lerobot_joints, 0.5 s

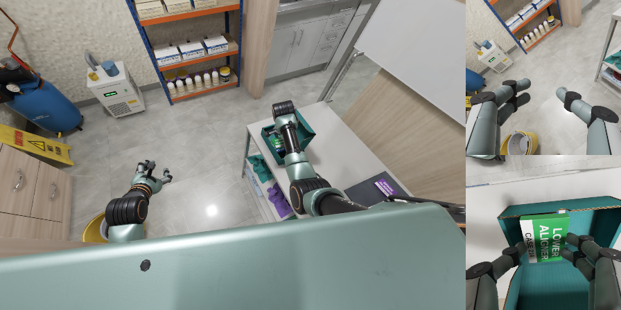R joints 23 1 74 -14 -94 -13, 556 -308 115, 5 -26 -96, 98 20 0, 49, tips 0 -32 145, 12 38 147, -12 32 146. L joints -33 0 138 0 -52 60, 419 238 231, 79 0 -61, -31 -87 -39, 36, tips 0 27 145, 12 -26 146, -12 -26 146. Torso joints 881. Base. Head -7 60. Camera 119 -8 805, 49 -6 -87, -12 -99 0
{"right_j1.pos": 23.5, "right_j2.pos": 1.3, "right_j3.pos": 74.5, "right_j4.pos": -13.8, "right_j5.pos": -94.4, "right_j6.pos": -13.5, "right_grip.pos": 39, "right_thumb_x.pos": 0.0, "right_thumb_y.pos": -31.6, "right_thumb_z.pos": 145.2, "right_index_x.pos": 11.5, "right_index_y.pos": 37.6, "right_index_z.pos": 146.8, "right_middle_x.pos": -11.5, "right_middle_y.pos": 31.5, "right_middle_z.pos": 146.4, "left_j1.pos": -33.2, "left_j2.pos": 0.4, "left_j3.pos": 137.7, "left_j4.pos": 0.2, "left_j5.pos": -52.3, "left_j6.pos": 60.2, "left_grip.pos": 28, "left_thumb_x.pos": 0.0, "left_thumb_y.pos": 26.9, "left_thumb_z.pos": 145.1, "left_index_x.pos": 11.5, "left_index_y.pos": -25.6, "left_index_z.pos": 146.3, "left_middle_x.pos": -11.5, "left_middle_y.pos": -26.2, "left_middle_z.pos": 146.4, "t1.pos": 880.5, "forward.pos": 0.0, "left.pos": 0.0, "turn_left.pos": 0.0, "pan.pos": -6.9, "tilt.pos": 60.3}

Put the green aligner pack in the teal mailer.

{"right_j1.pos": 31.5, "right_j2.pos": 4.1, "right_j3.pos": 49.1, "right_j4.pos": -8.1, "right_j5.pos": -77.3, "right_j6.pos": -14.7, "right_grip.pos": 27, "right_thumb_x.pos": 0.0, "right_thumb_y.pos": -17.3, "right_thumb_z.pos": 142.0, "right_index_x.pos": 11.5, "right_index_y.pos": 24.7, "right_index_z.pos": 144.8, "right_middle_x.pos": -11.5, "right_middle_y.pos": 21.2, "right_middle_z.pos": 144.3, "left_j1.pos": -33.3, "left_j2.pos": 0.7, "left_j3.pos": 137.8, "left_j4.pos": 0.3, "left_j5.pos": -52.2, "left_j6.pos": 60.4, "left_grip.pos": 28, "left_thumb_x.pos": 0.0, "left_thumb_y.pos": 26.9, "left_thumb_z.pos": 145.0, "left_index_x.pos": 11.5, "left_index_y.pos": -25.7, "left_index_z.pos": 146.2, "left_middle_x.pos": -11.5, "left_middle_y.pos": -26.2, "left_middle_z.pos": 146.3, "t1.pos": 880.6, "forward.pos": 0.0, "left.pos": 0.0, "turn_left.pos": 0.0, "pan.pos": -7.0, "tilt.pos": 60.3}
